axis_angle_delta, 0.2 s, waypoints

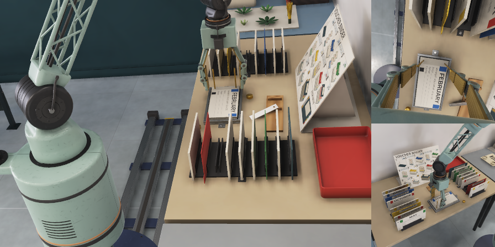R 432 -494 57, 0 0 -100, 2 -100 0, 116. Camera -1107 -678 942, 81 19 -56, 13 -98 -13

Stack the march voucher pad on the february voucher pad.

position: -0.3 -0.5 1.9; gripper: 7.6
